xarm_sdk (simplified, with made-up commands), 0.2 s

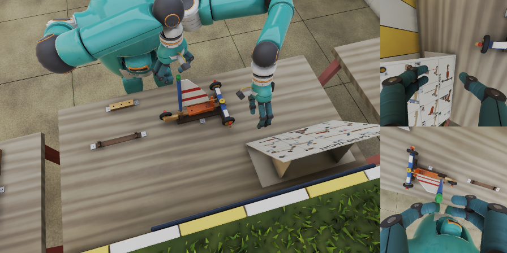R 375 109 1126, 1 -1 -100, 33 -94 1, 26, tips 0 -22 130, 12 21 131, -12 20 130. L 541 362 1005, 43 0 -90, -90 2 -43, 59, tips 0 39 145, 12 -38 147, -12 -38 146. Base. Camera 805 45 1715, -38 10 -92, 26 97 0
right.set_servo_cartesian([374.7, 108.7, 1126.3, 179.4, -0.3, 19.3])
right.set_gripper_position(174)
right.move_thumb(0.0, -22.1, 130.0)
right.move_index(11.5, 21.0, 131.0)
right.move_middle(-11.5, 20.5, 130.2)
left.set_servo_cartesian([540.8, 361.7, 1004.6, -154.7, 0.2, -91.0])
left.set_gripper_position(400)
left.move_thumb(0.0, 38.8, 145.2)
left.move_index(11.5, -37.8, 146.5)
left.move_middle(-11.5, -37.6, 146.5)
base.move(0.0, 0.0, 0.0)

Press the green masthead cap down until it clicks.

right.set_servo_cartesian([382.1, 98.5, 1127.3, 179.4, -0.3, 19.3])
right.move_thumb(0.0, -22.0, 130.1)
right.move_index(11.5, 21.6, 131.1)
right.move_middle(-11.5, 20.6, 130.1)
left.set_servo_cartesian([540.9, 361.6, 1004.5, -154.7, 0.2, -91.0])
left.set_gripper_position(405)
left.move_thumb(0.0, 39.1, 145.3)
left.move_index(11.5, -38.5, 146.5)
left.move_middle(-11.5, -38.3, 146.5)
